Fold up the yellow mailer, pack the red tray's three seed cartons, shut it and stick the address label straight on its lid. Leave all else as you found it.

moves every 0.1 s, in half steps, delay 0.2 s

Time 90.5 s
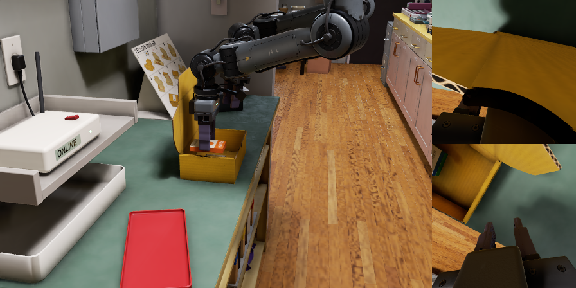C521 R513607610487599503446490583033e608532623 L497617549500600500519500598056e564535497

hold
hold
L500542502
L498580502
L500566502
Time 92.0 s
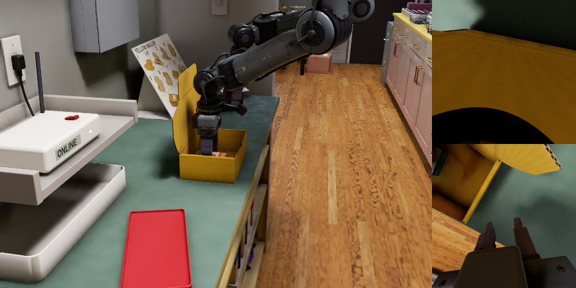C521 R513607610487599502446491583033e608532623 L498630557500600500519500598065e559534506

L489454457497536505500
L485472448497546505500
L484478444497550505500
L482480445495552505500
L484482446495552505500
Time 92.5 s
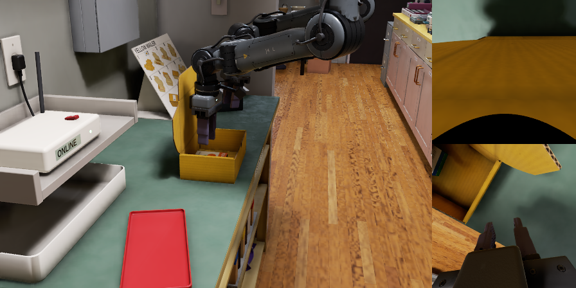C521 R513607610487599502446491583033e608532622 L495615549497600499541502591036e562535493

L482482447497552505500
R497498503502496500503 L482480447497550505500
R479490509504478501500 L484480446497550505500
R460480515506458501500 L481480449497552505500
R452476516508450500500 L475478452495552505500
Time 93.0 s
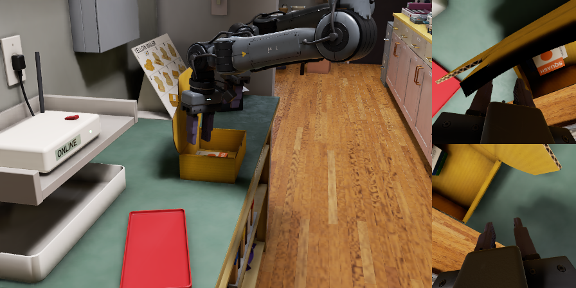C521 R513607610487599503445490583033e607532623 L490609534491600498580508560036e565534481

R450476517508450500500 L469474460495550507500
R451476519508450500500 L463472481497550505500
R451476519508448500500 L457470501497552505500
R450474517509448502500 L449468511497552505500
R456478514508454500500 L453470510497546505500
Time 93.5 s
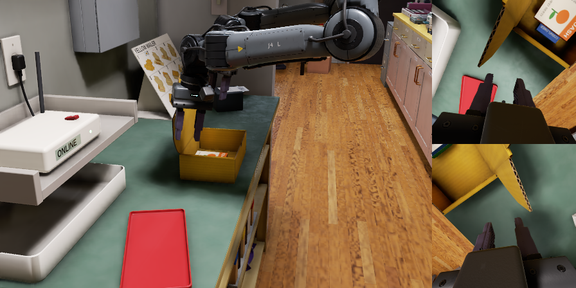C521 R501601614485599503414485549036e597534625 L483602522486599500598514514036e566533476

R473486510504472501500 L473482508498528502500
R491496504
hold
hold
R498500492502500498500 L502500510
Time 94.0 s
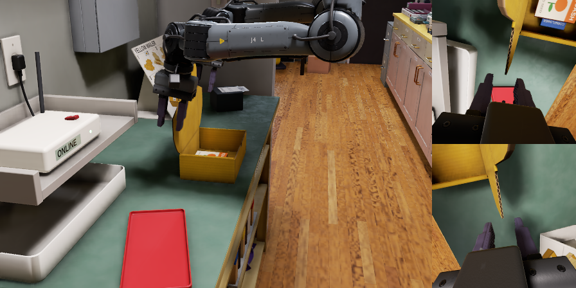C521 R492596618482598503403482518036e588534625 L474596525483599504597517481036e560534480

R498500482501500494500 L505500523499500496500
R496500470497502488500 L507500533497500488500
R492498465496500482464 L507500540496500482464
R494498475497500488500 L504500526497500488500
R498500490499500496500 L502500508
